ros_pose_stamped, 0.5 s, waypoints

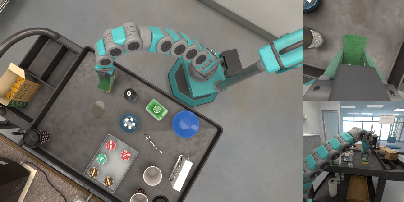R 658 16 802, 24 25 -94, 86 -50 9, 52. Camera 480 274 1773, -3 -10 -99, -97 23 1
pose: {position: {x: 0.6580, y: 0.0159, z: 0.8023}, orientation: {x: -0.850, y: -0.497, z: -0.169, w: 0.048}}
gripper: {position: 0.0524}

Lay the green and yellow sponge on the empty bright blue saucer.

pose: {position: {x: 0.5466, y: -0.0072, z: 0.8377}, orientation: {x: -0.855, y: -0.489, z: -0.163, w: 0.052}}
gripper: {position: 0.0510}
